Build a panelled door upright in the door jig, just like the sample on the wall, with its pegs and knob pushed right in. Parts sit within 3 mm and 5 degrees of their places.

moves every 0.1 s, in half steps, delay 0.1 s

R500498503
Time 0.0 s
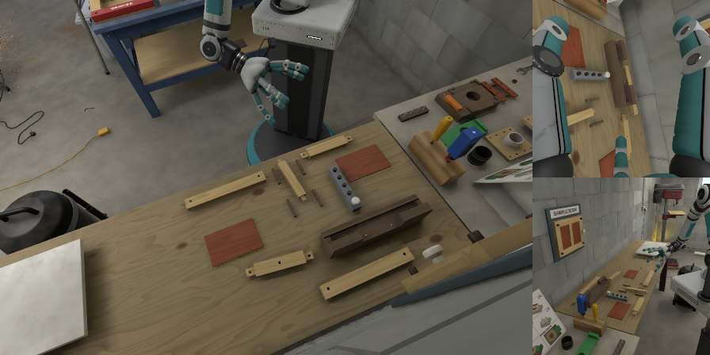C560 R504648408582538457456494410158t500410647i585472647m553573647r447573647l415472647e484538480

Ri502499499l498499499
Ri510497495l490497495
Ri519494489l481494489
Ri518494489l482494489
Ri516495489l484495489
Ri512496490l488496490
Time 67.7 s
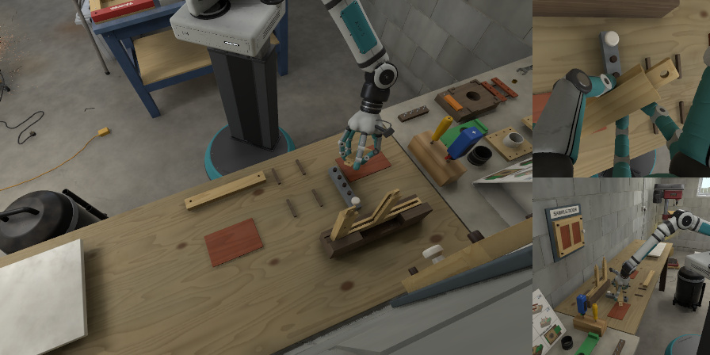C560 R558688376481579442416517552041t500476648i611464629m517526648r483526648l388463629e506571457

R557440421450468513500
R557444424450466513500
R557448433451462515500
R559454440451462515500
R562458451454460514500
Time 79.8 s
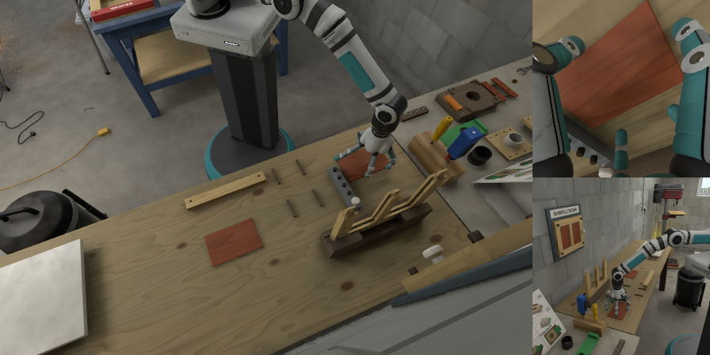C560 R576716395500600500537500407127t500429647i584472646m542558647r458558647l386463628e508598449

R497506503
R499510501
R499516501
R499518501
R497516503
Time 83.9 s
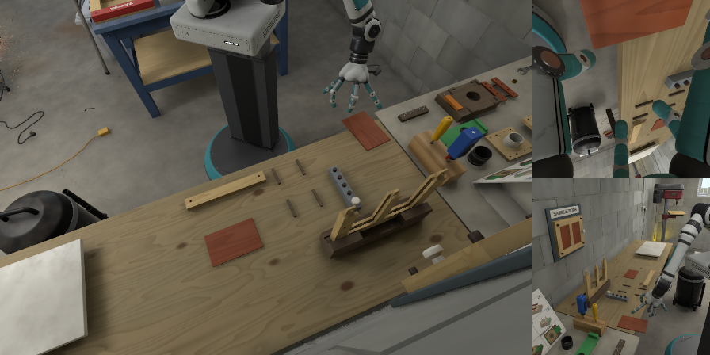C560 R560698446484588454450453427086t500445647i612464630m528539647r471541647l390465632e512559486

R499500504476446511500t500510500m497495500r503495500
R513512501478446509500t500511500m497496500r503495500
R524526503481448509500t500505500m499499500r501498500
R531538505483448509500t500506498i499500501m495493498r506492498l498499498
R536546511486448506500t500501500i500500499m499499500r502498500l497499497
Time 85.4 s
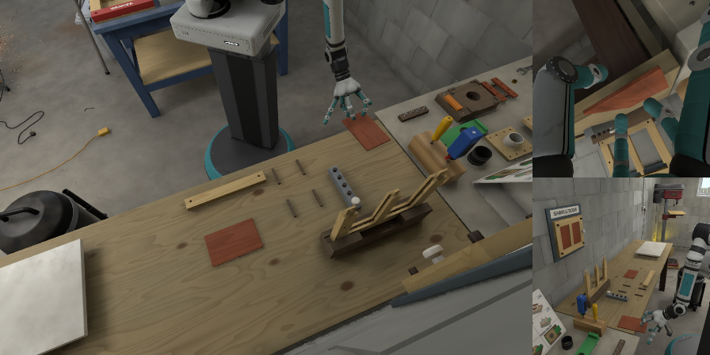C560 R573723453531571436531429436059t500462647i611464631m522530646r478531647l387464629e524581496

hold
R497498497
R498498496
hold
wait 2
R501500490t500503500m498498500r502497500
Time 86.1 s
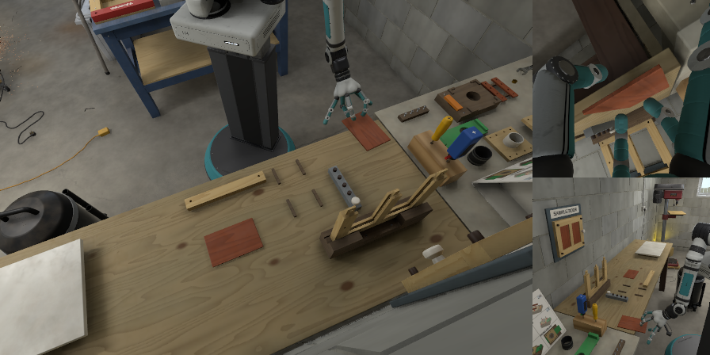C560 R573723453531571436531429436059t500462647i611464631m522530646r478531647l387464629e524581496

R506502481t500507500m496495500r504494500
R512502473t500510500m494492500r506492500
R512500470t500511500m493491500r507491500
R509498473t500511500m493491500r507490500
R508496480t500506498i501500499m497495498r504495498l501500501
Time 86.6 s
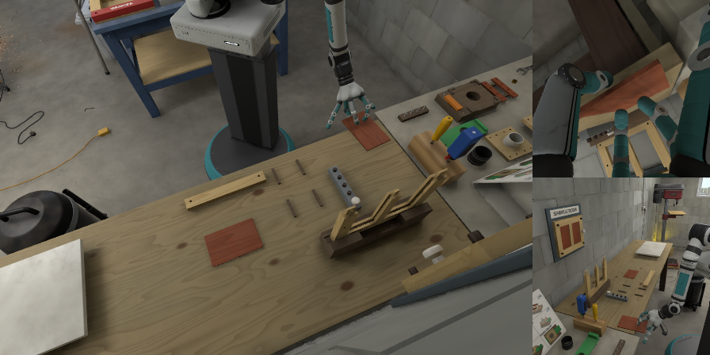C560 R576724447531571436531429436042t500472647i611464631m517524647r483524647l387464629e524582492

R503488491t500514493i499501501m493490494r508489494l506502505
R497480500t500519488i496502504m490486490r510485490
R497468503t500518489i494502505m490487491r510486491l506502505
R497460500i494502505l506502505
R498450496t500514492i494502504m495491496r506490494l506502505
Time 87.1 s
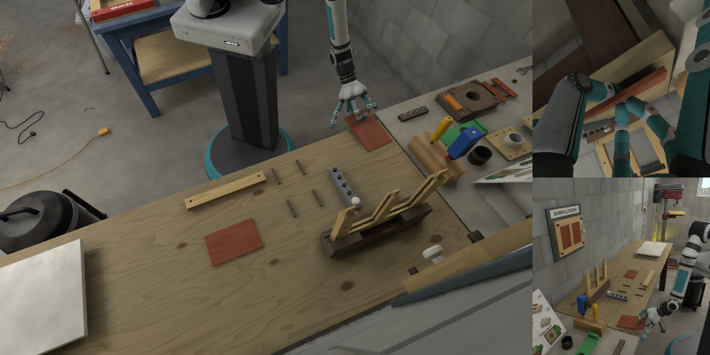C560 R577718445531570436531429437011t500486641i606466636m507511640r493512641l393466634e523579491

R501442490i496501503m496492496l506502504
R504440484i497501502m496492496l506502504
R508442480t500509495i495501503m496491495r504491495l507502504
R509450478t500505498i497501502m497493497r504493497l507502504
R508462480t500502500i496501502m498496498r502495498l507502504
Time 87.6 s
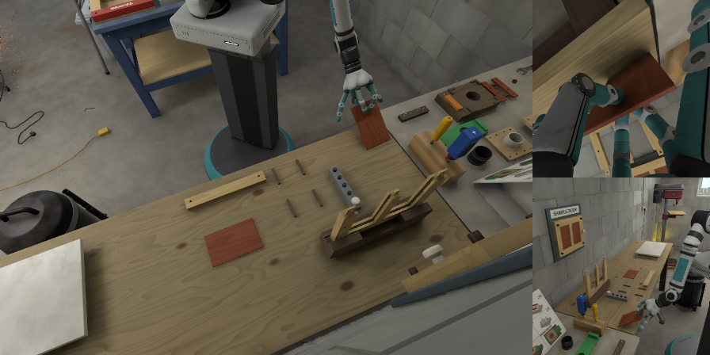C560 R579703442531570436531429437005t500492639i599468641m506510641r493510641l402468641e518567490

R501478487t500500501i497501502m499498500r501498499l507502504
Rt500498502i497501502m500501501r500500501l506502503
Rt500497503i496501502m501502503r499502502
Rt500496503i498500501m502503502r498502502
Rt500504502i505498496m500499502r500500502l492497495
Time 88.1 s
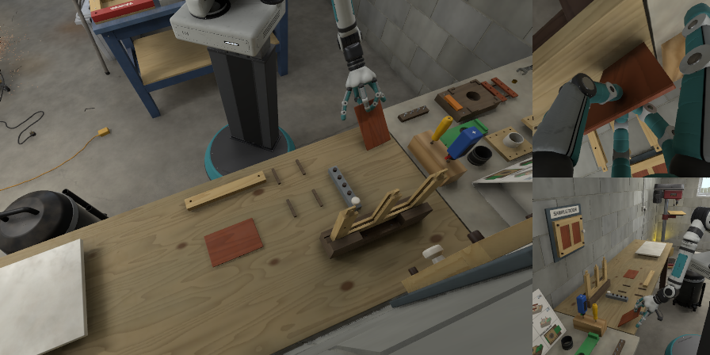C560 R580700439531571436531429436009t500488643i594469643m507510643r492510644l411471645e515564488

Rt500509500m500499502l489496493
Rt500509500i507498495r501500502l488496493
Rt500509499i508498494m500501502r500500502l488496492
Rt500510498i508498493m501501502l489497492
Rt500512496i508497493m501500502r499499501l491497493
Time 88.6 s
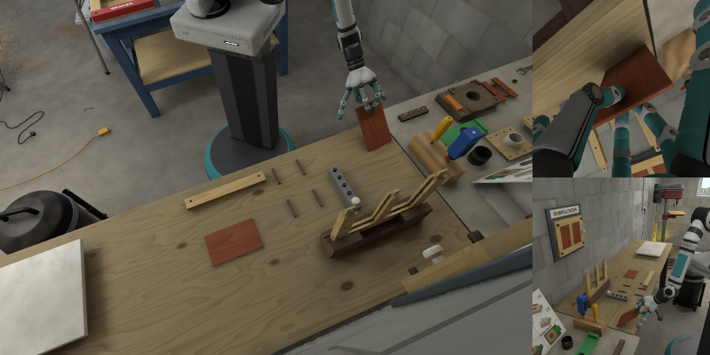C560 R580700439531571436531429436008t500494646i602467637m508513647r492513647l397466637e515564488

Rt500511495i508497493m501497501r499497500l493498494
Rt500509493m501494498r499494498
R499498499t500504494m500491495r500491496
Rt500496498m501491496r499489495
hold
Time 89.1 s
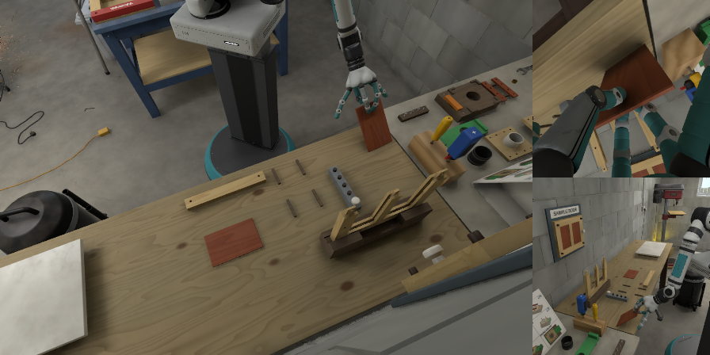C560 R580700439531571436531429436008t500496646i611464630m509513648r491513648l389464630e515564488

hold
Rt500508497m497503500r502503501
R497496497501500501500t500513496m496506500r503507502
R498492490509502505500m495508500r504509502
R499486480515502511500m496506500r503507501
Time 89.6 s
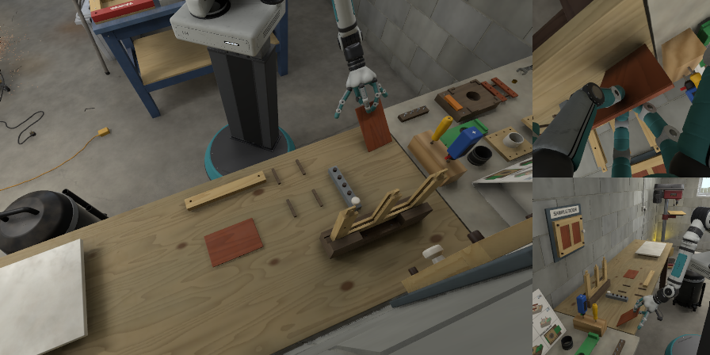C560 R580699439530572437531430435008t500495645i611464630m507514647r492514648l389464630e515563488

R505478474520500511500m498500499r502501500
R510472471523500510500t500507497m500494499r500495499
R513472474522500509500t500507497m501493499r499493498
R510476477520500508500t500508496m502490498r499490497
R508482477517500508500m502485496r499489496
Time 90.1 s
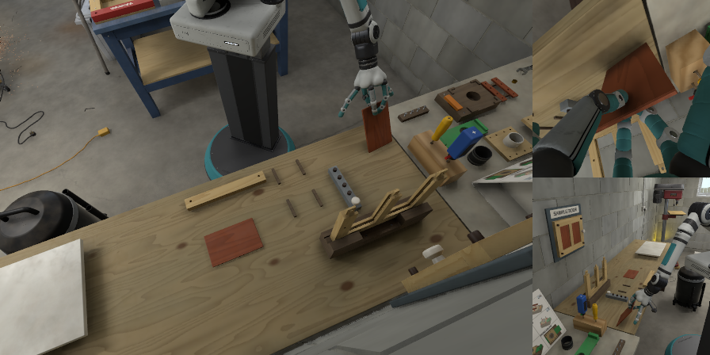C560 R582694433522585452537447424010t500500645i611464629m507517648r492518649l389464630e511558482

R508484474514502508500m501484495
R509486476516502509500m500484494
R508486477519500509500t500510494m500483493r500492497
R510486477520498508500
R513486471523498508500
